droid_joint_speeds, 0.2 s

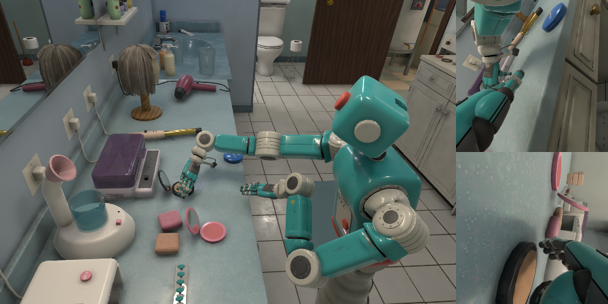R joints 78 27 -36 27 92 -71 -120, 522 -203 828, 58 5 -81, -2 100 5, 63, tips 10 -20 74, 13 82 75, 2 82 75, -8 82 73, -19 79 59. L joints 54 2 -70 122 13 -93 47, 283 -120 837, 16 -13 -98, -76 62 -21, 19, tips 37 -69 49, 17 -95 64, 2 -101 68, -12 -95 64, -26 -82 55. Torso joints 254. Camera 452 565 1483, -7 -83 -56, -100 7 3

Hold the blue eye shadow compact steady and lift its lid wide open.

[-0.17, 0.30, 0.01, 0.81, -0.03, -0.07, 0.54, 0.00, 0.000, 0.000, 0.000, -0.001, -0.005, 0.001, 0.000, 0.000, 0.000, 0.000, 0.000, 0.000, 0.000, 0.000, 0.000, 0.00, 0.00, 0.00, 0.00, 0.00, 0.00, 0.00, 0.70, 0.000, 0.000, 0.000, 0.000, 0.000, 0.000, 0.000, 0.000, 0.000, 0.000, 0.000, 0.000, 0.000, 0.000, 0.000, 0.000]
